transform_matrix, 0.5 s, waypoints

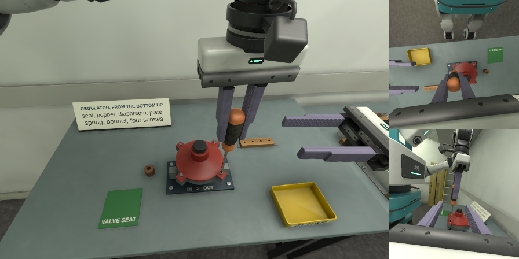R 375 -201 240, 0 100 0, 100 0 0, 71. L 376 -70 248, 0 0 -100, -14 99 0, 29. Base. Head 0 46. Camera 150 0 489, 70 0 -72, 0 -100 0
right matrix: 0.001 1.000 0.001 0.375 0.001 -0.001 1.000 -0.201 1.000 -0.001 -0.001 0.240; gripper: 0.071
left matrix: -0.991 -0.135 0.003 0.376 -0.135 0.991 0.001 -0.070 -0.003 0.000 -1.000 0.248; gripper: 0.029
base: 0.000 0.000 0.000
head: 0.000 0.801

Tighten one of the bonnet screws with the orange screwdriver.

right matrix: 0.001 1.000 0.000 0.375 0.000 0.000 1.000 -0.201 1.000 -0.001 0.000 0.240
left matrix: -0.929 0.370 0.000 0.375 0.370 0.929 0.001 -0.071 0.000 0.001 -1.000 0.253; gripper: 0.000
head: -0.003 0.800
